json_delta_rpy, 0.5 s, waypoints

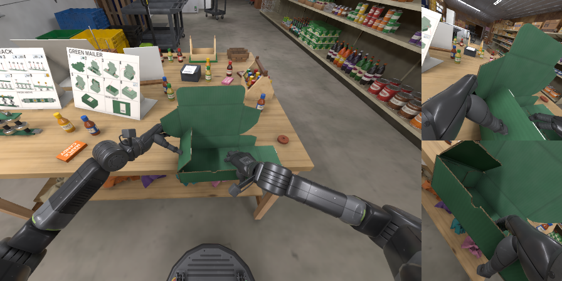R 403 -88 846, 17 7 -98, 89 42 19, 96, tips 16 -8 122, 21 106 124, 4 105 125, -13 107 122, -28 104 102. L 478 117 953, 14 -84 -52, -99 -8 -14, 92, tips 17 9 124, 21 -103 125, 4 -92 126, -12 -93 121, -28 -94 107. Base. Head 0 46. Camera 90 2 1379, 67 0 -75, 0 -100 0

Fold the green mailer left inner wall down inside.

{"right": {"position": {"x": -2.4, "y": -0.7, "z": -7.3}, "rotation": {"roll": -0.7, "pitch": 2.3, "yaw": 0.3}, "thumb": {"thumb_x": -0.2, "thumb_y": 0.2, "thumb_z": 0.1}, "index": {"index_x": 0.5, "index_y": 0.1, "index_z": 0.1}, "middle": {"middle_x": 2.0, "middle_y": -5.4, "middle_z": 1.5}, "ring": {"ring_x": 0.0, "ring_y": -0.1, "ring_z": 0.0}, "little": {"little_x": 0.0, "little_y": -0.1, "little_z": 0.0}}, "left": {"position": {"x": -0.8, "y": -10.0, "z": -9.9}, "rotation": {"roll": 4.0, "pitch": -8.5, "yaw": 18.1}, "grip": 0.92, "thumb": {"thumb_x": -2.7, "thumb_y": -2.9, "thumb_z": 1.2}, "index": {"index_x": -0.1, "index_y": 0.5, "index_z": 0.6}, "middle": {"middle_x": 0.2, "middle_y": 2.8, "middle_z": -0.3}, "ring": {"ring_x": 0.0, "ring_y": -0.1, "ring_z": 0.0}, "little": {"little_x": 0.0, "little_y": -0.5, "little_z": -0.4}}, "base": {"forward": 0.1, "left": 0.0, "turn_left": 0.0}}
